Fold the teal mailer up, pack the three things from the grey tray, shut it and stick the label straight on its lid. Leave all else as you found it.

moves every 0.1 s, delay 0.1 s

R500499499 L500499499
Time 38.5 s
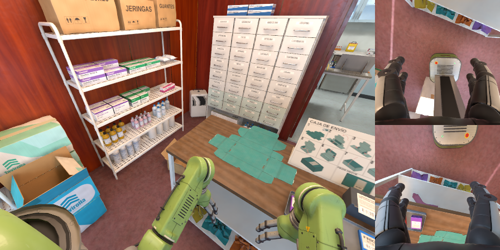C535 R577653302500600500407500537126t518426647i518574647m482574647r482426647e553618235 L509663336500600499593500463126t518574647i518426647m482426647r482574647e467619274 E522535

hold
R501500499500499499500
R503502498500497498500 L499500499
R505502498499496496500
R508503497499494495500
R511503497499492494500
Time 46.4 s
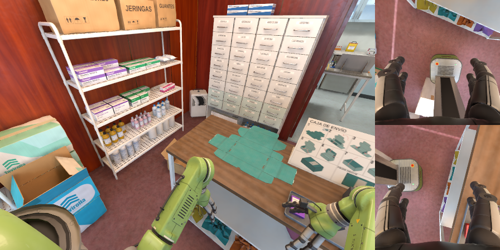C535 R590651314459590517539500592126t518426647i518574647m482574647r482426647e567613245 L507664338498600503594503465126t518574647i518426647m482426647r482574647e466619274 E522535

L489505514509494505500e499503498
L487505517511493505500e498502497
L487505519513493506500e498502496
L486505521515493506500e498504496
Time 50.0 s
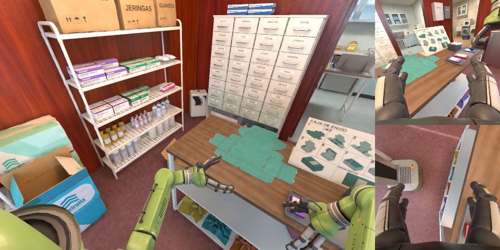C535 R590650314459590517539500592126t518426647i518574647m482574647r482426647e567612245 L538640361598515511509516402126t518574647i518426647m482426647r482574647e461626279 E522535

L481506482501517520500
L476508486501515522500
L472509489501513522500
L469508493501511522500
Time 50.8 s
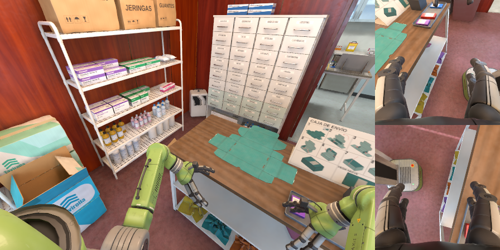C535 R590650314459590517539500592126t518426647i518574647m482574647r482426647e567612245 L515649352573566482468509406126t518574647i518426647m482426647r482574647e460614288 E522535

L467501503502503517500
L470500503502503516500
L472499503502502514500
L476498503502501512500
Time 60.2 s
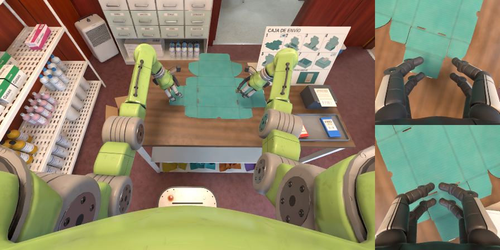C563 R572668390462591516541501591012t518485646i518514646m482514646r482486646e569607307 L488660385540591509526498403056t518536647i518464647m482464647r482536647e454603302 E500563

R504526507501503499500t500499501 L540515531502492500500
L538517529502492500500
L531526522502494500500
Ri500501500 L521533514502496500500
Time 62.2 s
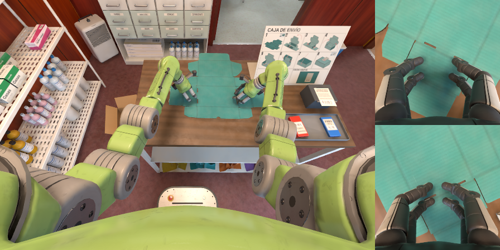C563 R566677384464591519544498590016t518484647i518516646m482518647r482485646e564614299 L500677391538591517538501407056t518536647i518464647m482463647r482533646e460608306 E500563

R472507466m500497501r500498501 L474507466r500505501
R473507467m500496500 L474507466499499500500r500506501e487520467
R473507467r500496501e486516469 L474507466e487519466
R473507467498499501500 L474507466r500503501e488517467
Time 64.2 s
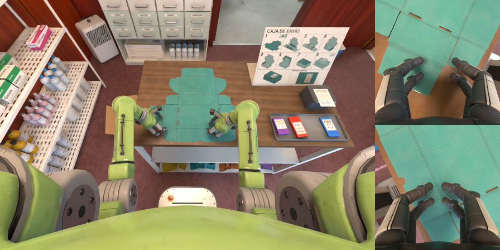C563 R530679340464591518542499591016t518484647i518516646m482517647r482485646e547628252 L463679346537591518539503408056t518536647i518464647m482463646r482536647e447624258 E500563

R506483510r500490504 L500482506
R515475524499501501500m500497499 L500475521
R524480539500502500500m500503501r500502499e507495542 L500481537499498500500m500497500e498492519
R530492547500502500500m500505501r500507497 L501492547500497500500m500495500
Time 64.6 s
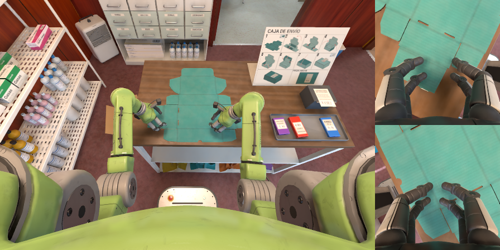C563 R536671349463591517543500590016t518484647i518516646m482512646r482477649e549625263 L463672354537591517541501409056t518536647i518464647m482469647r482536647e447620267 E500563

R533496550 L502496551m500495500
R533496550500502500500 L501495551500498500500
R532496548 L500496549500497500500
R532495548501502499500r500501500 L500495549501497500500
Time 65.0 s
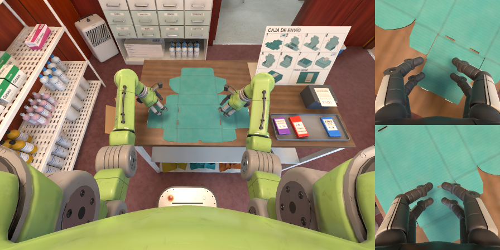C563 R549670369463591517545502590016t518484647i518516646m482516646r482483647e555620283 L463670374537592517544499410056t518536647i518464647m482465647r482536647e446615286 E500563

R532495548502502499500 L500495549501497500500
R528504542501502499500 L500504542
R523520532501502499500 L501519530
R515524519 L500524516
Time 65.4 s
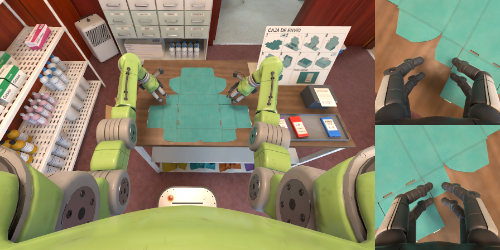C563 R560672386463591518546502589016t518484647i518516646m482516647r482484647e562612300 L464672391536591517546499411056t518536647i518464647m482464647r482536647e445608303 E500563

R507514507 L499514506502499501500
hold
hold
hold
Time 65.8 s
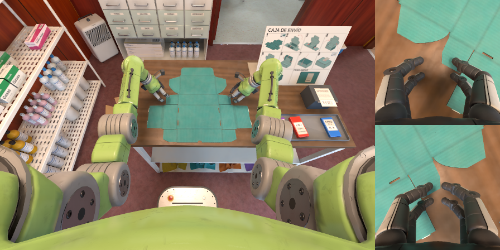C563 R562676388464591519547500588016t518484647i518516646m482516647r482484647e563612302 L463676393536592519546500411056t518536647i518464647m482464647r482536647e445609304 E500563

hold
L500501500
R500501501 L500502500
hold
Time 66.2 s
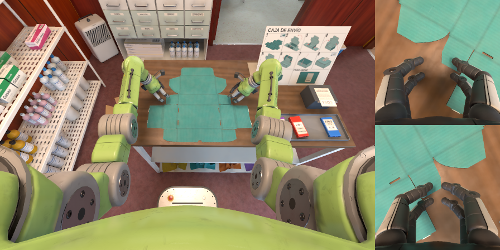C563 R562676389464591519547500588016t518484647i518516646m482516647r482484647e563612302 L463676393535592519546500411056t518536647i518464647m482464647r482536647e445609304 E500563

hold
hold
R499506496 L500505497
R499512494 L500512495
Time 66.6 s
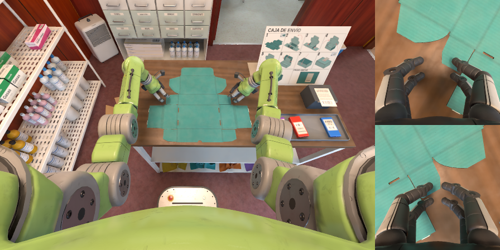C563 R562677389464591519547500588016t518484647i518516646m482516647r482484647e563612302 L463677393535592519546500411056t518536647i518464647m482464647r482536647e445610304 E500563

R500510492 L500510492
R499505489 L498506488
R492505481 L491506481
R483505474 L484506474
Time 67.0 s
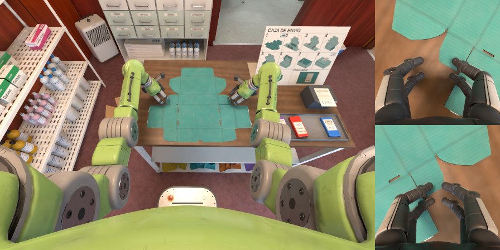C563 R561678385465591520547499588016t518484647i518516646m482517646r482486646e562615299 L462678390536591520547501412056t518536647i518464647m482464646r482533646e445612301 E500563

R478505469r500497501 L480505470r500504501
R477505469499501501500m500498501 L478505470e493514476
R477505469r500495502 L478505471r500505501e494514477
R477505470r500494502e489513472 L478505471r500506501
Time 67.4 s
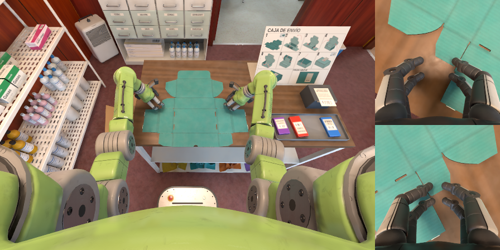C563 R553679374465591521548498588016t518484647i518516646m482517647r482487645e557621287 L454679380536591520547501412056t518536647i518464647m482464646r482533646e443617291 E500563

R477505470r500493502e489514473 L480505471499501500500
R479505472m500498500r500492503 L481505473r500506502
R486505481m500498500r500491503 L487505481r500506502
R493506490r500489504
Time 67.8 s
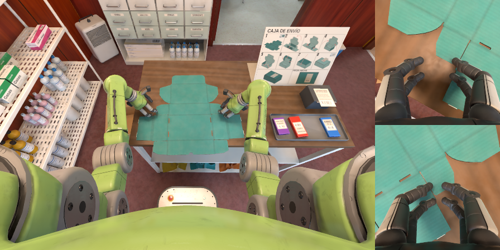C563 R546679365465591521548498588016t518484647i518516646m482516647r482489644e553626277 L447679371536591520546501411056t518536647i518464647m482464646r482535646e441620283 E500563

Rr500488504 Lr500507501
Rr500487505 L500506498
R497503498r500486505 L501502497
R492491498499498500500m500499499r500485505 L504486494501501501500
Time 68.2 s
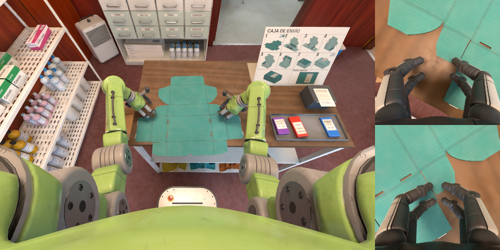C563 R546679365465591520548499588016t518484647i518516646m482515647r482489644e553626277 L447679370536592519546500411056t518536647i518464647m482464646r482536646e441620283 E500563

R485480497499495500500r500484505 L510469491502502502500
R475480494500490500500m500501500r500492503 L522468480504505506500r500500501
R466490489500485499500r500505499 L533482466505507510500r500496500
R461498486499483498500r500509497 L540492458506508511500
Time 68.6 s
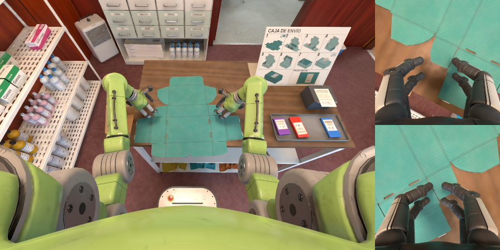C563 R537673362464592515536499593016t518484647i518516646m482515647r482476649e551624276 L455669362529593521541508409056t518536647i518464647m482464647r482539648e446620272 E500563

R460500486499483498500 L541493457506508511500r500497499
R460501488500483498500 L539494458506509512500
R460501489499483498500r500502500 L537496458506509512500
R461502489499483498500 L534498455506509511500
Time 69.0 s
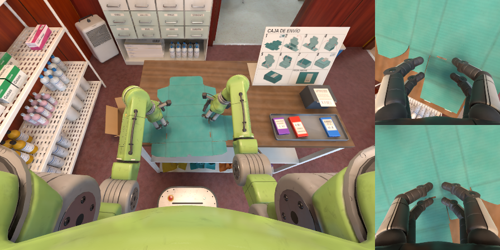C563 R520674357465594505512499599016t518484647i518516646m482516647r482483647e546623277 L470667345516595528527523406056t518536647i518464647m482464647r482536647e449622253 E500563

R464504489499484499500 L531499452506508511500
R476511491500490499500e494499503 L526501449506508510500e481502461
R489518495500496500500e497498500 L521503447505508510500e475507467
R498520498 L517505445505508510500
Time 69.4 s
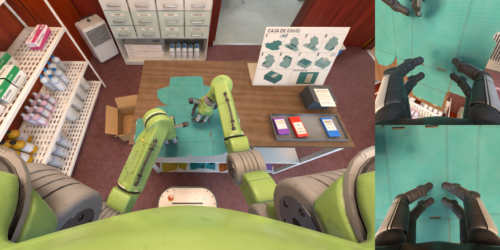C563 R510678354466594499497500600016t518484647i518516646m482516647r482484647e543622279 L481667325505594535512534407056t518536647i518464647m482464647r482536647e442622237 E500563

R500516500 L514508448505507509500
R501515498 L507522464503504506500
R501515498m500503501 L503536483
L501540497
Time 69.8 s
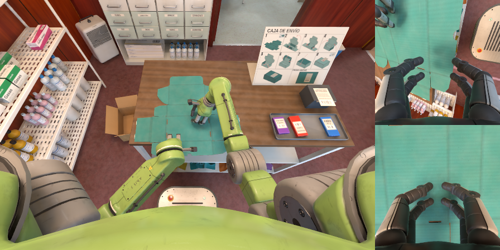C563 R510678356467594500497499600016t518484647i518516646m482515645r482484645e543621281 L485675311498592540503540408056t518536647i518464647m482464647r482536647e431622233 E500563

Rm500502502r500500502 L501532504
Rm500503502e502515496 L500518511e507520501
Rm500504503r500501503e502515496 L500507516
L500501519
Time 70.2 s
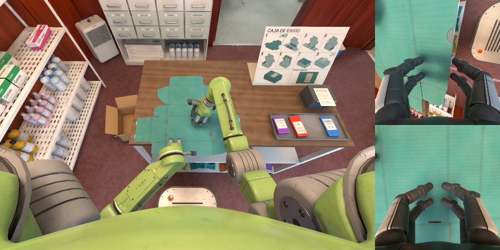C563 R510678356467594500497499600016t518484647i518516646m482514645r482483645e543623281 L485683314499592540503540408056t518536647i518464647m482464647r482536647e433628233 E500563

L499501518
Rm500505503r500501503 L500500513
Li500496501
Rr500498503 Lt500493499i500508499m500508499r500492499
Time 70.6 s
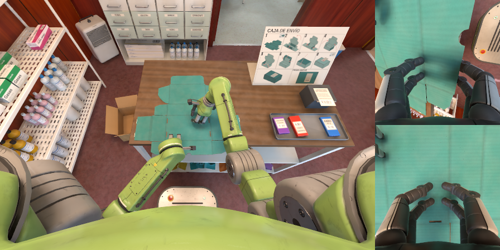C563 R510678356467594500497499600016t518484647i518516646m482516646r482486646e543623281 L484683318499592540502540408060t518541647i518465647m482464647r482536647e436629235 E500563

Rr500498503 Lt500483497i500522495m500521495r500479495
Rr500497503 L501499505t500473494i500535489m500533490r500467490
Rm500503503 L498491505501500500500r500474492
Rr500496503 L494484504502501500500t500493498i500513496m500511497r500493498
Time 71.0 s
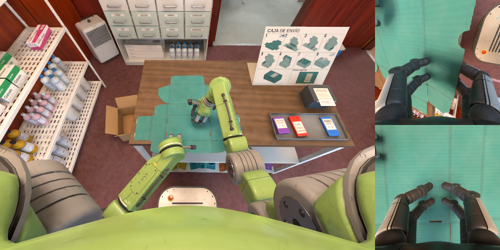C563 R510678356467594500497499600016t518484647i518516646m482516646r482486646e543623281 L484681318499591541502541409019t518520643i518485642m482485642r482512641e435629235 E500563

L494478504504501500500t500506502i500498501m500496502r500507503
Rr500496503 L497472506506501500500t500508503i500489505m500490504
Rr500496504 L499470509507500501500t500498502i500499504m500498503r500496501
Rm500504502r500495504 L501472514506500501500t500496501i500501502m500500502r500494500
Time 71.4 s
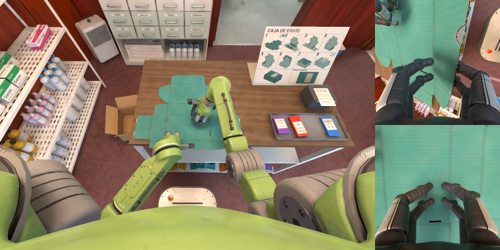C563 R510678356467594500498499600016t518484647i518516646m482516647r482486645e543623281 L483671320500587549501549413027t518526645i518483644m482483644r482524646e434627233 E500563

L501477521504500500500t500498501i500501501m500500502r500493499
Rm500503501r500493505 L501482526502500500500t500501500i500498501m500497501r500495498
Rr500491505 L501488529502500500500i500497501m500497501r500495498
Rm500502501r500490505 L502493530502500500500i500497501m500497501r500495499
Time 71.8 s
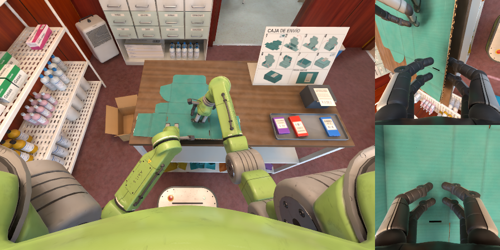C563 R509678356467594501498498600016t518484647i518516646m482517647r482488646e543623281 L482664329499585553501553415028t518528647i518484645m482482645r482525647e439628236 E500563

Rr500489504 L502499530502500500500r500495499
Rm500502501r500489504 L501505529502500500500i500498501m500498500r500496499
Rr500488504 L500511526502500500500t500498500
Rm500501501r500487504 L500512520502500500500t500498500r500496499
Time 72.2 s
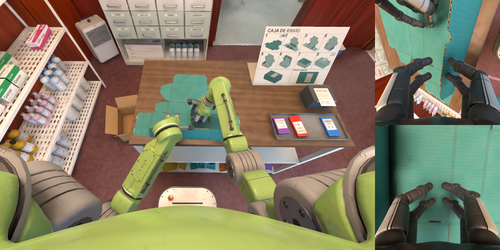C563 R509678356466594501497498600016t518484647i518516646m482518647r482488646e543623280 L482665340500584555501555416029t518527646i518482646m482479646r482526647e444630242 E500563

Rr500486504 L500503502501500501500t500508500i500484500m500486500r500509499
Rr500486504 L500492483499500501500r500510500
Rm500501502r500486504 L500487469497500500500
Rr500486505 L499484467497500500500t500490499i500514498m500513499r500487499
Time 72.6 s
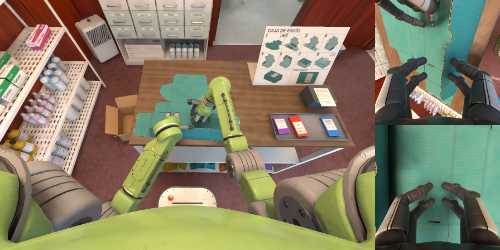C563 R509678356466594501497498600016t518484647i518516646m482516646r482486646e543623280 L482663335499584554501554416051t518534646i518467646m482467646r482533646e442628239 E500563

Rr500485505 L495478483496500500500t500486499i500521498m500519498r500481498
L491471504494500500500i500518498
Rr500484505 L492479511494500500500
Lt500495499i500506498m500506499r500493498
